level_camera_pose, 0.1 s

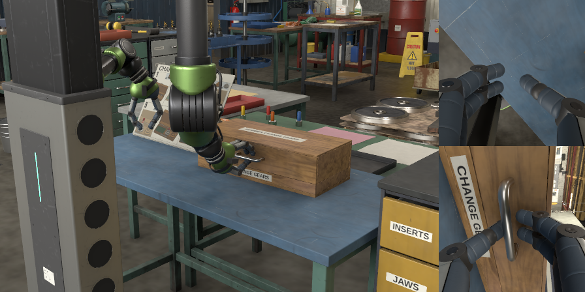R 78 517 1614, 64 22 74, 14 -98 17, 8, tips 0 -12 145, 12 13 147, -12 13 147. L -241 448 1751, -2 100 0, 99 2 11, 17, tips 0 18 146, 12 -17 146, -12 -17 147. Base. Camera 600, 0 29 96, 100 1 0
R519629654564522574514402517008t500500500i500500500m500500500 L440612688498600500599502511017t500500500i500500500m500500500 B500500500

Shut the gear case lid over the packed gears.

R519629653564522574514402517026t500489500i500508500m500508500
